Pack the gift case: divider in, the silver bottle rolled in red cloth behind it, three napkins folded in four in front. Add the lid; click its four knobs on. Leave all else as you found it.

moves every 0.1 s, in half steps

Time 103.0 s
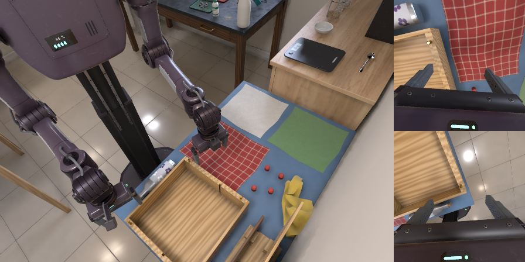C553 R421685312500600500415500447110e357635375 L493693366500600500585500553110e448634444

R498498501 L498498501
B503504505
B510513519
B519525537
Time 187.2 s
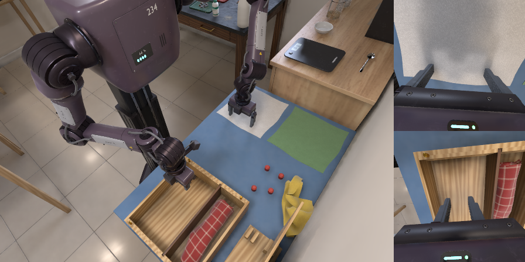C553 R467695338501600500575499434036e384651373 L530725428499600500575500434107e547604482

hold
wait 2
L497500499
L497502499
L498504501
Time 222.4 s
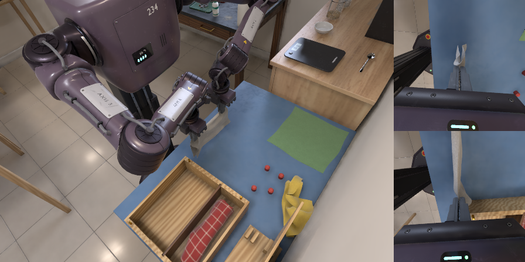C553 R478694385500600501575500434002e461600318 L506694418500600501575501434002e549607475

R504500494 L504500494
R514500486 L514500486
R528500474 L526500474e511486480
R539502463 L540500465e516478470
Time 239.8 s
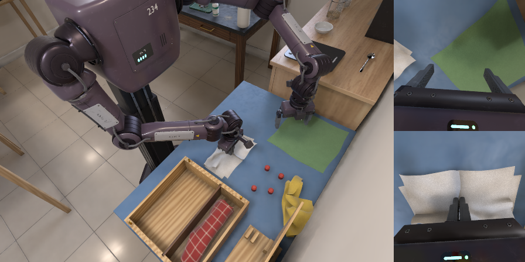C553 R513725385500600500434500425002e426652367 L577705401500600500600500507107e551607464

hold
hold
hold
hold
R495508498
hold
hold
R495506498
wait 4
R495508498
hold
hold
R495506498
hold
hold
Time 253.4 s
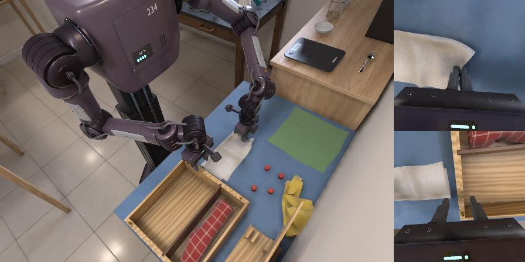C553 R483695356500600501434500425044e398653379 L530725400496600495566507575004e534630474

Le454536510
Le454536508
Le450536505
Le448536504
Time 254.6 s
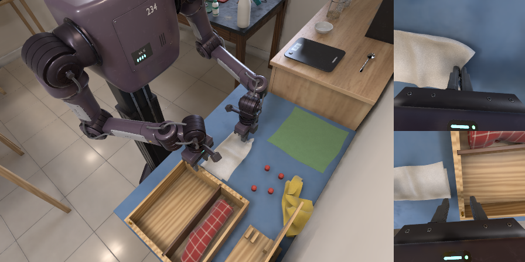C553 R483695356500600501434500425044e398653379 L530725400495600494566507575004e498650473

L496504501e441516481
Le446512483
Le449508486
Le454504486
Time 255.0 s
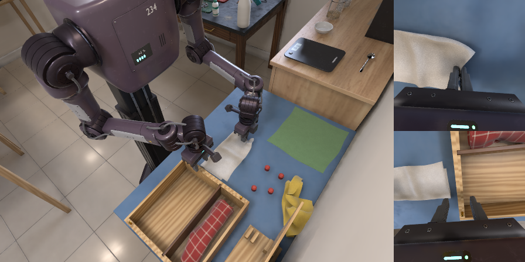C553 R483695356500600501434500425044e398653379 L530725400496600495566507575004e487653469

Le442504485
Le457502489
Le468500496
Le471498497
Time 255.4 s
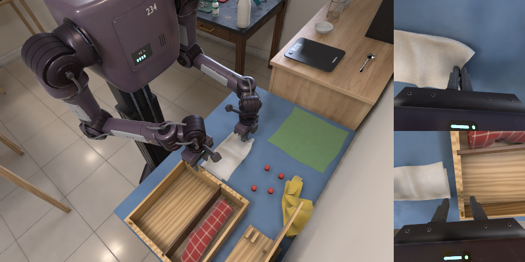C553 R483695356500600501434500425044e398653379 L530725400496600495566507575004e476653465

R497498497 L497504503e475498497
R491500489500504500500 L501500508500500500500
R484500481500508500500 L505496513498500501500
R477500470500510500500e494498511 L510490515497500503500
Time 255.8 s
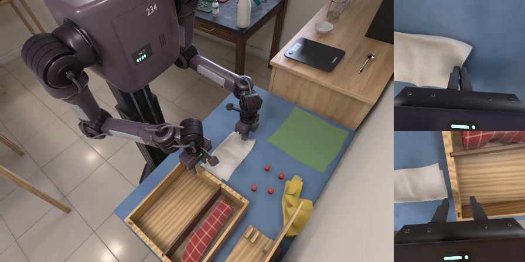C553 R481695353500600501431501428044e397653380 L531725402495600494566508575003e471653463

R472502462498512501500e492496512 L512484519497500503500
R471502460497512499500 L515484522497500503500
R471500460499512498500 L518484523497500503495
R469502461500512500500 L517482521
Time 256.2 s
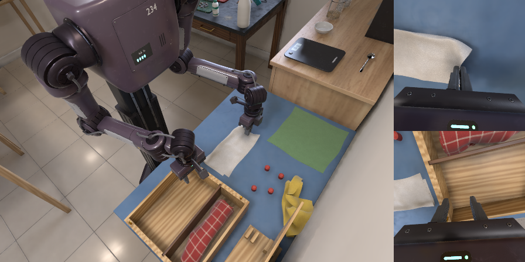C553 R475695344501600500425501434044e395652383 L535721407492599491565512575002e467653456

R471502460500512500500 L513478516
R472502462500514500500 L503470507501500497500
R470502463498514501500 L495464498505500496500
R468500463498512501500 L489462489509500494500
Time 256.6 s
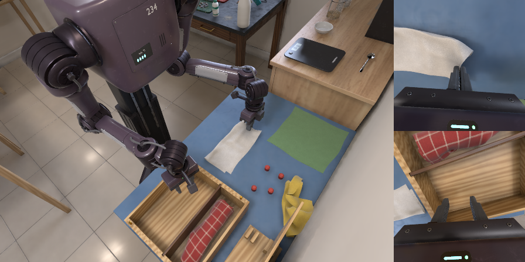C553 R468696335500600500418500442044e395651385 L535714407494600493565509575002e465652452

R469500465500512500500 L484464483510500492500
R471502466500512500500 L481468480511500491500
R473502470500510500500 L475474476511500491500
R474500472500510500500 L474476472509502490500
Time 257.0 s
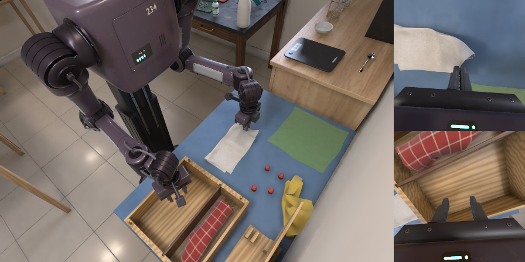C553 R463696328501600500414501449044e396651388 L531708403500600501566499575002e467652459

R474500472498510501500 L473480470509502490500
R474500472498510501500 L470484469510500492500
R474500474500510500500 L469490467511500491500
R478502477500508500500 L469492467511500491500
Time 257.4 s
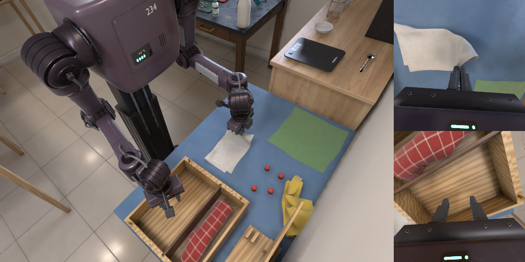C553 R457697322500600500410501456044e398651389 L524705395509599511566486574002e474653464

R481502480500508500500 L470494469510500492500
R485500484 L470500469510500492500
R490498491498502501500 L470506469511500491500
L470510469511500491500
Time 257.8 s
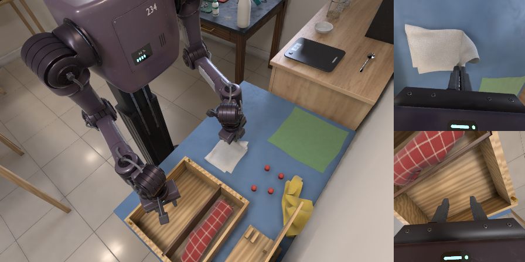C553 R454697318500600500409500459044e399651389 L518705387516597519564475573002e483654461

L470512469511500489500
L470514469509500490500
L474518472510500492500
L474524474510500492500
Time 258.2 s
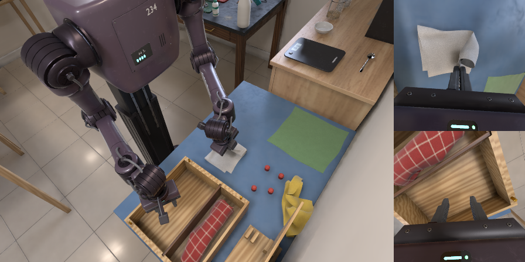C553 R454697318500600500409500459044e399651389 L512709381523594527562465570002e491654454

L475528476510500492500
L478530477510500492500
L478532479510500492500
R499500503 L482534481510500492500
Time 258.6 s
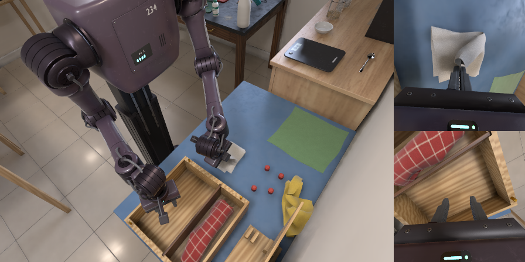C553 R454697318500600500409500459044e399651389 L507717375529589534559455567002e495653444

L483534485508500493500
L487528488504500494500
L493518494503502497500
L497506499
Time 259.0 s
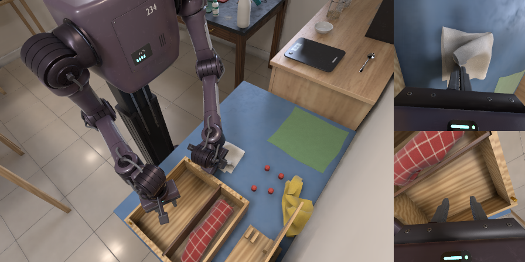C553 R454697319500600500409500459044e399651389 L505722373533587536558451566002e497652438

hold
hold
hold
hold
L498498501500500500500
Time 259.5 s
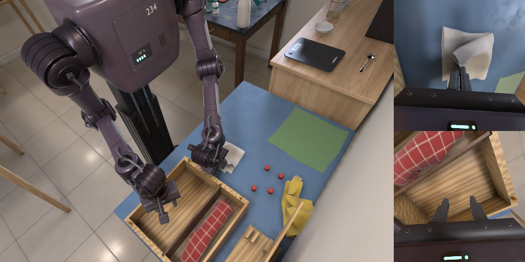C553 R454697319500600500409500459044e399651389 L505722373532588536558452566002e497652438

hold
L498498501
hold
L498498501500500500500
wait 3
L499500503502500499510
L497500503504500499500
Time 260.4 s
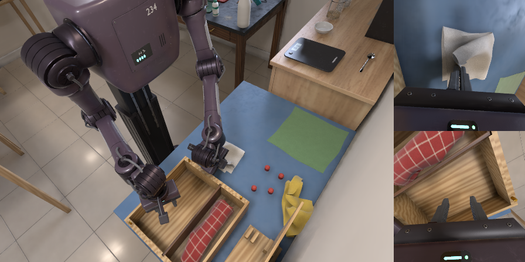C553 R454697319500600500409500459044e399651389 L505722373532588536558452566002e497652438

L497498503503498501500
L499496503499498503518
L497492499497500503500
L497486497494500507505
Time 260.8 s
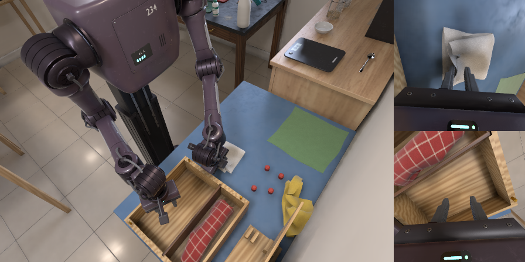C553 R454697318500600500409500459044e399651389 L505721372530589534559455567025e496652439

L494474496491500510500
R502498506 L497464497487500512507
R508496514500498500500 L507460506484500513500
R515496522500496500500 L519458516483500516510
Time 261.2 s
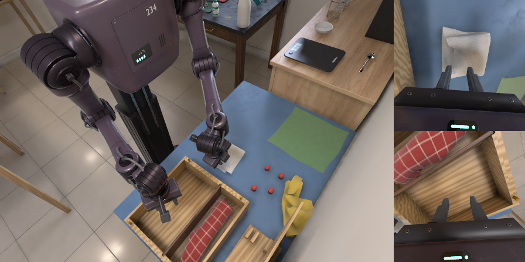C553 R455697320500600500409500458044e398651389 L505713372520595524563468571039e492654445

R523496530500494500500 L534462525481500516500
R529494534500492500500 L543466532483500516509
R530494537500490500500 L549472536484500513500
R534496540500490500500 L551476536485500510509
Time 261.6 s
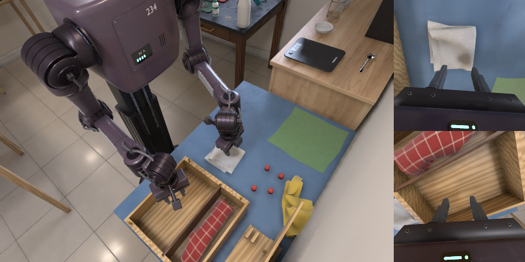C553 R462696328500600500412500452044e396651387 L515706379509599511565486574058e483654455

R538498547500492500500 L554484532490500508500
R542500552500492500500 L557492529493498505509
R545502553501490497500 L561496527497500503500
R546502555501490497500 L561498527499500503509
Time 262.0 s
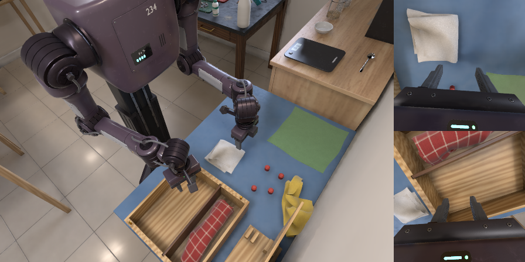C553 R472696339500600500416500446044e394652383 L529704385504600506566493575076e477654455

R547500557500490500500 L561498527496500501500
R547500557500490500500 L562498527496500501509
R547502557502490499500 L560498525
R546502555502490499500 L560496525498500501509
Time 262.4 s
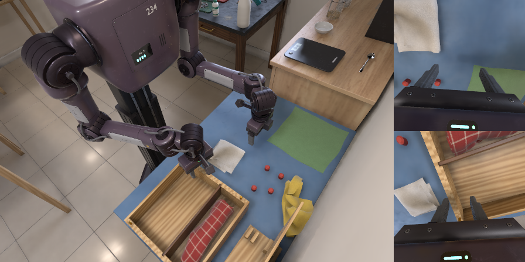C553 R483697351500600500420500440044e397653377 L543704391502600504566495575094e479654450

R546500555500490500500 L561496527496500501500
R547502557500490500500 L560498525496500501505
R544506556501490497500 L557500522
R544510556501490497500 L555498519500500500500e537496474
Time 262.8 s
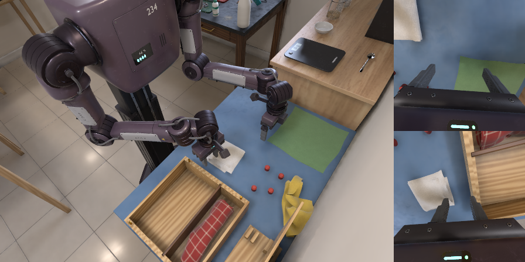C553 R493698363500600500425500434044e403654373 L556704396501600502566498575101e483654445

R544514556502492499500 L552498516e540496477
R543518554500492500500 L546500514500500500504e540494486
R541518554500490500500 L546500514e542494492
R539518553502490499500 L546500512
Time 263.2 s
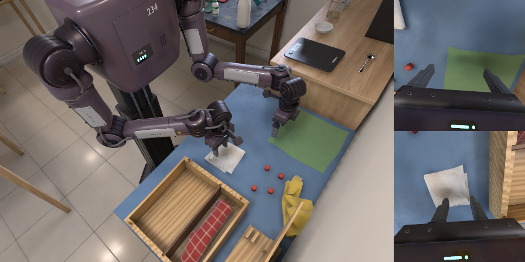C553 R502701374499600499429499429044e413654371 L566705399500600502566498575105e492653441

R538518552501492497500 L544500512
R536516546499492498500 L539498510499498498503
R527510534500494500500 L529498508
R515506522502496499500 L517498504500500500500
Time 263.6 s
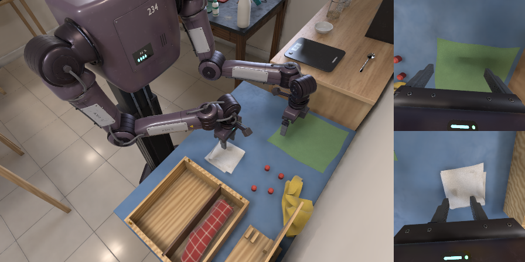C553 R511705385500600499434499425044e421653371 L576705401501600502565498576108e499652441

R504502511 L505498502
hold
hold
hold
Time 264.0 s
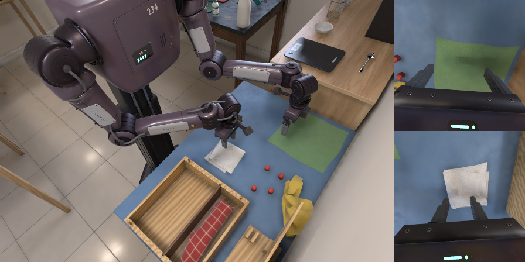C553 R511705386500600500434500425044e422653371 L576705401500600502566498575108e500652441

R497500499500500500495
hold
hold
hold
hold
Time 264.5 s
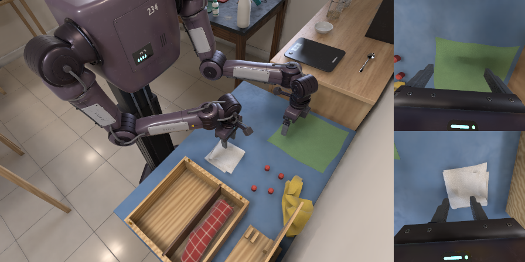C553 R511706385500600500434500425044e422653371 L576705402500600502566498575108e500652441

hold
hold
hold
R497498499500500500493
R497498497
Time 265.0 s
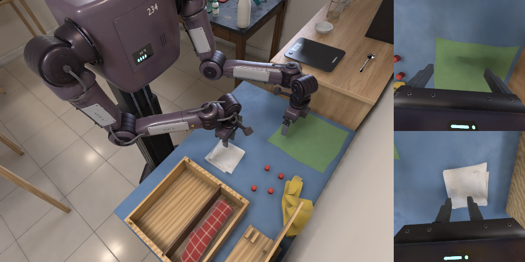C553 R511706385500600500434500425032e422653371 L576705402500600502566498575108e500652441

R495498498500500500494
hold
R495500498499500498493
hold
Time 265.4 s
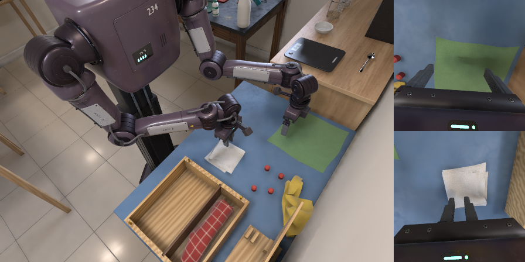C553 R511706385500600500434500425019e422653371 L576705401500600502566498575108e500652441

R497498497500500500493
hold
R496498500500500500496
R495498498
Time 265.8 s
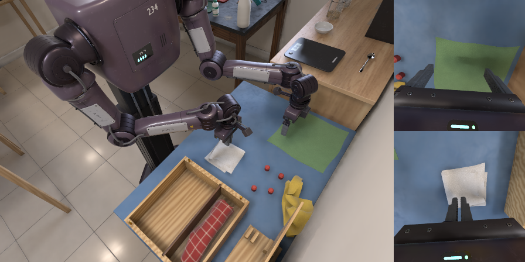C553 R511706384500600500434500425005e421653371 L576705401500600502566498575108e500652441

hold
hold
R497500499500500500494
hold
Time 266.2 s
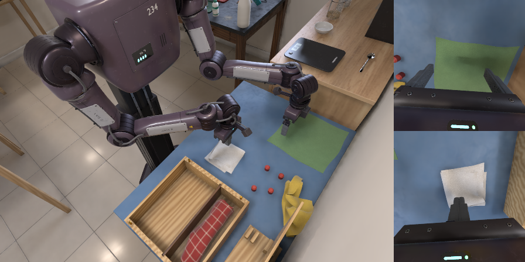C553 R510706384500600500434500425000e421653371 L576705401500600502566498575108e500652441

R497498499
hold
hold
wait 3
B500504500
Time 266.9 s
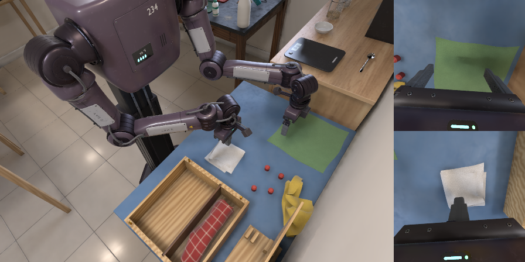C553 R510706384500600500434500425000e421653371 L576705402500600502566498575108e500652441

B500514500
B500527499
R502500506 B500535499
B500534500
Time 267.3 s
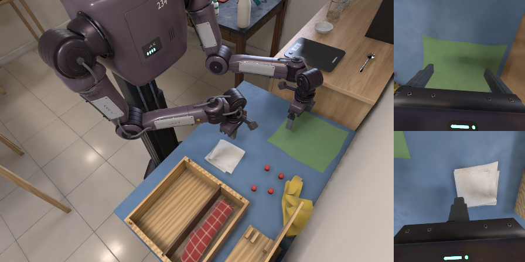C553 R518706393500600500434500425000e428653378 L584705410501600502566498575108e507652449

B500525500
B500511500
hold
hold
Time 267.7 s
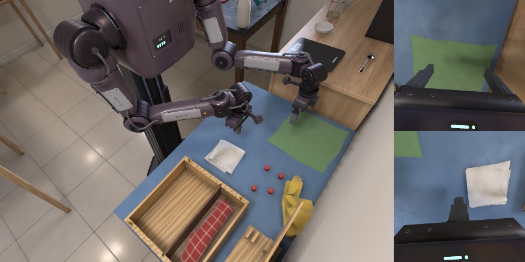C553 R521706396500600500434500425000e431654383 L587705414500600502566498575108e511652454

hold
hold
hold
L502500504
